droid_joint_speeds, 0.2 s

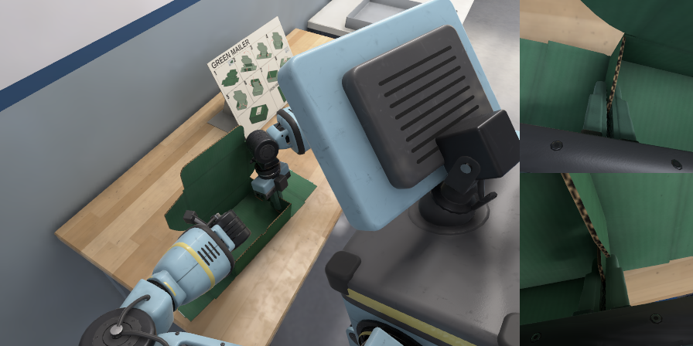R joints 111 24 -100 88 102 -86 62, 465 -99 35, -31 0 -95, 1 -100 0, 2. L joints 118 34 -112 115 51 -69 93, 527 135 38, 49 0 -87, 1 -100 0, 3. Torso joints 414. Base. Camera 134 380 834, 42 -51 -75, -77 -64 0

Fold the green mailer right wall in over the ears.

[0.00, 0.00, 0.00, -0.01, 0.00, 0.00, 0.00, 1.00, -0.10, -0.01, -0.06, 0.12, -0.55, -0.11, 0.31, 0.96, 0.000, 0.000, 0.000, 0.00]
